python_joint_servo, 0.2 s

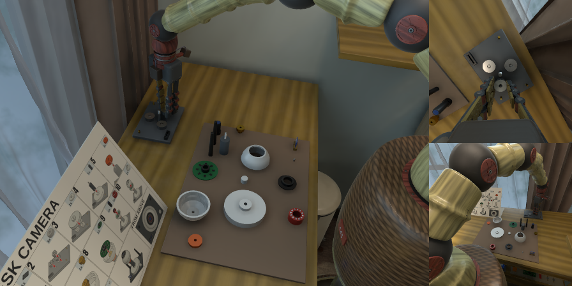R joints 33 57 21 49 0 52 -84, 680 -422 51, 0 0 -100, 78 -63 0, 29. Torso joints 271. Camera 541 537 829, -2 -72 -69, -100 -4 6
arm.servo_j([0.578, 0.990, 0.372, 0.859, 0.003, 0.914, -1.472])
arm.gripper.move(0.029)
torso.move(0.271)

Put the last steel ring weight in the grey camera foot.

arm.servo_j([0.578, 0.999, 0.372, 0.854, 0.003, 0.910, -1.473])
arm.gripper.move(0.018)
